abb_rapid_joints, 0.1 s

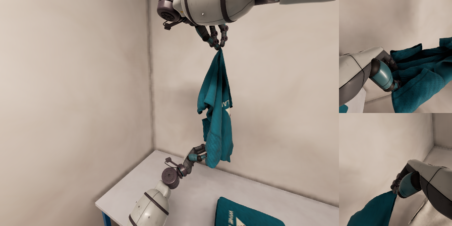R joints 148 3 -102 64 -125 114 -100, 731 -10 953, 40 -50 -76, 49 -59 64, 0, tips 18 51 152, 30 58 154, 5 66 154. L joints 31 12 -17 103 103 -26 38, 707 -24 444, -1 -88 48, -100 1 0, 40, tips 22 -28 153, 30 -88 154, 6 -88 154. Torso joints 555. Base. Head 17 14. Camera 136 27 785, 93 29 -25, 30 -96 0
T_ROB_R: MoveAbsJ [147.9,3.1,-102.0,63.6,-125.2,114.2,-99.8], vmax, fine, tool0;
T_ROB_R: g_MoveTo 0.0;
T_ROB_R: Set_thumb [18.2,51.2,152.2];
T_ROB_R: Set_index [30.4,58.3,153.5];
T_ROB_R: Set_middle [5.0,65.6,153.6];
T_ROB_L: MoveAbsJ [30.8,12.4,-17.5,103.0,102.7,-25.7,37.5], vmax, fine, tool0;
T_ROB_L: g_MoveTo 40.0;
T_ROB_L: Set_thumb [21.6,-27.7,153.1];
T_ROB_L: Set_index [29.6,-88.2,154.4];
T_ROB_L: Set_middle [6.0,-88.1,154.2];
Set_torso [554.9];
Set_base [0.0,0.0,0.0];
Set_head [17.2,14.4];

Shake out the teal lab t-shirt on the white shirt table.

T_ROB_R: Set_thumb [26.2,82.9,136.9];
T_ROB_R: Set_index [27.8,37.1,142.8];
T_ROB_R: Set_middle [6.9,56.1,148.2];
T_ROB_L: g_MoveTo 39.6;
T_ROB_L: Set_thumb [21.5,-27.9,153.1];
T_ROB_L: Set_index [29.6,-88.0,154.1];
T_ROB_L: Set_middle [6.1,-88.0,154.2];
